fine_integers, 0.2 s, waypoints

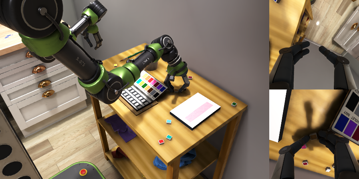R 622 -163 17, 0 0 -100, -54 84 0, 25, tips 0 -22 145, 12 21 147, -12 21 147. L 501 381 67, 0 0 -100, -35 94 1, 25, tips 0 22 145, 12 -20 146, -12 -20 146. Base. Camera -32 -770 771, 43 63 -65, 79 -61 -6
62162,-16255,1718,-8772,30166,-25,2522,0,-2173,14531,1151,2060,14684,-1151,2058,14684,50125,38089,6662,5527,-30902,-78,2462,0,2170,14541,1152,-2001,14634,-1152,-2002,14634,0,0,0

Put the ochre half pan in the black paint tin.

62271,-16110,1549,-8773,30163,-30,1572,0,-1673,14531,1152,1460,14684,-1151,1458,14684,50130,38090,6650,5527,-30901,-80,2466,0,2178,14503,1151,-2011,14642,-1152,-2012,14642,10,-7,0
